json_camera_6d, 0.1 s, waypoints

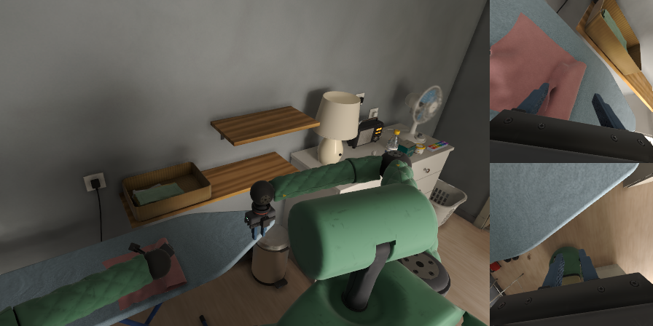R 54 282 1238, -4 85 53, 86 -24 45, 29. L -307 335 1121, -22 19 96, 68 -68 29, 83. Base. Camera 975, 4 -85 -53
{"right": {"position": [0.054, 0.282, 1.238], "rotation": [-0.505, -0.476, 0.720, 0.862, -0.242, 0.445], "gripper": 0.029}, "left": {"position": [-0.307, 0.335, 1.121], "rotation": [-0.703, -0.711, -0.026, 0.675, -0.679, 0.289], "gripper": 0.083}, "base": [0.000, 0.000, 0.000]}

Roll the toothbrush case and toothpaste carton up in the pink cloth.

{"right": {"position": [0.054, 0.282, 1.238], "rotation": [-0.505, -0.477, 0.719, 0.862, -0.242, 0.445], "gripper": 0.029}, "left": {"position": [-0.306, 0.333, 1.124], "rotation": [-0.696, -0.716, 0.054, 0.691, -0.647, 0.322], "gripper": 0.083}, "base": [0.000, 0.000, 0.000]}
